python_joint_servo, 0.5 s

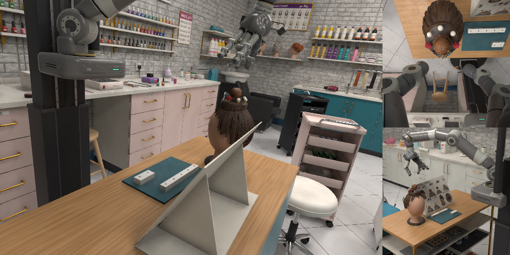R joints -33 47 -22 55 -16 112 74, 645 277 438, -21 3 -98, -10 -100 -1, 60, tips 0 -43 176, 30 125 156, 0 41 178, -30 125 157. Torso joints 869. Base. Camera 963 -597 454, -48 82 -30, 84 53 11
arm.servo_j([-0.583, 0.815, -0.389, 0.961, -0.276, 1.958, 1.283])
arm.gripper.move(0.060)
arm.move_thumb(0.000, -0.043, 0.176)
arm.move_index(0.030, 0.125, 0.156)
arm.move_middle(0.000, 0.041, 0.178)
arm.move_ring(-0.030, 0.125, 0.157)
torso.move(0.869)
base.move(0.000, 0.000, 0.000)

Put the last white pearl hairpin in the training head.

finish()
